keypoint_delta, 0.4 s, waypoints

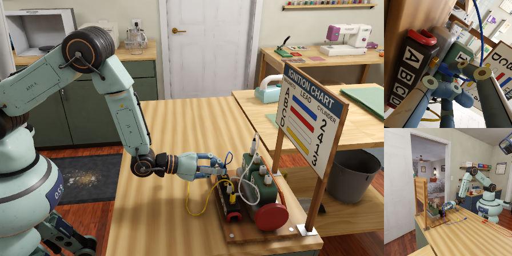R 92 561 709, 97 23 11, 23 -97 2, 19, tips 0 28 103, 11 3 145, -11 4 145. Base. Camera 1514, 0 50 87, 100 1 0

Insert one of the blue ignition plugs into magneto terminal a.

R504514482492505532494496535t500500500i476493485m524492485 B500500500
